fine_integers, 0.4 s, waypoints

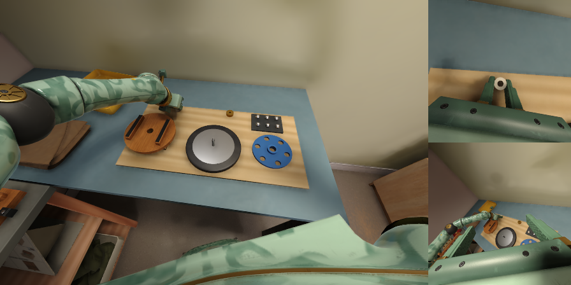R 338 -346 462, 79 49 -38, 38 -87 -32, 110. L 700 20 32, 48 -28 -83, -49 -87 0, 22. Camera 161 -17 500, 55 -13 -82, -23 -97 0
33767,-34592,46202,-22523,-2261,-13685,11000,69969,2045,3236,27754,-7304,8454,2207

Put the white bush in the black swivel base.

33775,-34590,46204,-22521,-2263,-13692,11000,67511,802,6797,27317,-8250,8327,1768
